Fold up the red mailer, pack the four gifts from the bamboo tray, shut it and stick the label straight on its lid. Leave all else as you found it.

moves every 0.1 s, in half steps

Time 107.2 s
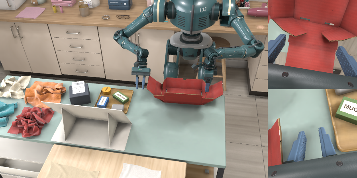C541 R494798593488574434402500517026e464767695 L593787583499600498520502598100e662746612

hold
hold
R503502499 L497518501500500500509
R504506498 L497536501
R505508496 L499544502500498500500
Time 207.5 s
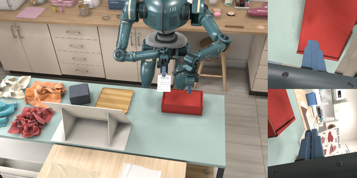C541 R533776593489508401499400492000e464784665 L563778559500600498518502598000e614735614

R597502473500508500500e610500472
R597502473500508500500e609494476
R595508469501506498500e606488481
R583518461501506498500
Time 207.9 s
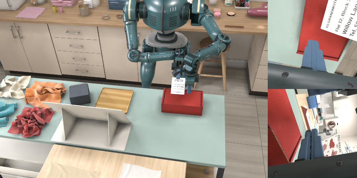C541 R553777587484509402498400492000e487783660 L563778559500600498518502598000e614735614

R551538445500504500500
R519552438
R500540457
R497518483
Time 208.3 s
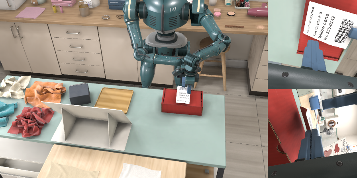C541 R558785578482508402499400492000e498780659 L563778559500600498518502598000e614735614

R498504496
hold
hold
hold
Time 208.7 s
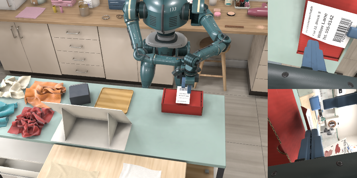C541 R558785577482508402499400492000e497780659 L563778559499600498518502598000e614735614

hold
R498500499
hold
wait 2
R499508504 L487518501
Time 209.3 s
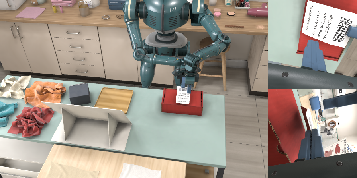C541 R558785577482508402498400492000e497780659 L563778559499600498518502598000e614735614

R500516512 L472534503
R498522513 L465544503
R498522511 L467542502
R500522507 L479538503
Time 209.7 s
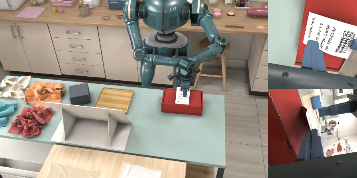C541 R557789580482508402498400492000e497781661 L557786559500600498518502598000e610739614

R501522506 L489534502
R501514503 L496534502
L497534501
L496534499
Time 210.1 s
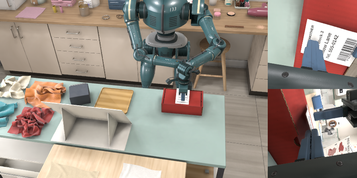C541 R557792580482508402498400492000e497782662 L555793560500600498518502598000e608742615

R500500500 L496532499
L497520501
Le502500501
hold
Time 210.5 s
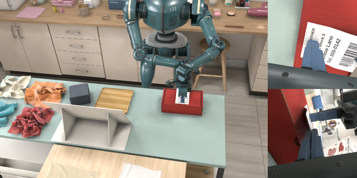C541 R557792580482508402499400492000e497782662 L555796560499600497518503598000e608743615

hold
R500500500500500500513
hold
hold
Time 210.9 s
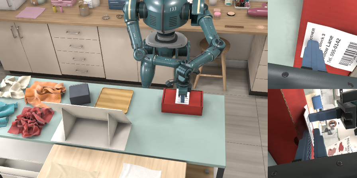C541 R557792580482508402499400492007e497782662 L555796560499600497518503598000e608743615

hold
R501500503
R504496519506500499500
R508492539508500498500
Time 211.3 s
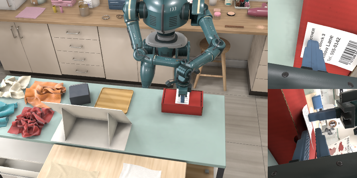C541 R558792582483510402498400490013e497782662 L555796560499600497518503598000e608743615

R508486546514500497500
R507482543517500497500e500506507 L499510502
R507472533525502495500e506498499 L499496502
R506466523528502494500e512496496 L499482504500500500528
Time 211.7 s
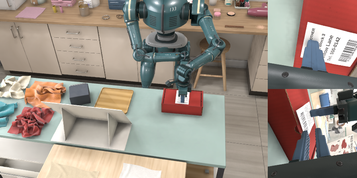C541 R559788591483523404496403478013e497784664 L555796560500600498518502598000e608743615

R504474512519500496500e511496498 L502478518
L509484534500500500500
R500500500 L510496543
L509500544
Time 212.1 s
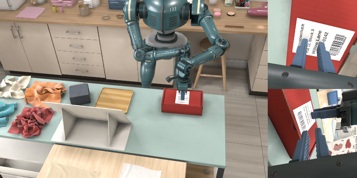C541 R560784593483531407494405469013e498783664 L556792566500600497518503598024e613743616

L508502546
L509506542
L505512525
L502518508
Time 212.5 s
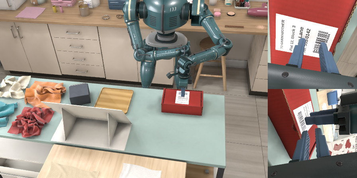C541 R560784593483531406494405469013e498783664 L557794574499600497518503598028e619745618

L501522503
L500520500
L500512500
hold
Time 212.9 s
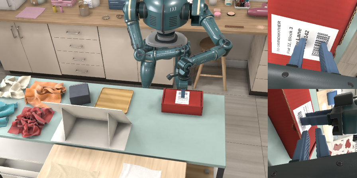C541 R560784593483531406494405470013e498783664 L557796574499600497518503598028e619746618

hold
L500510500
R494500498503498499540 L501504498501500498532
R466494501514490493540 L509468497
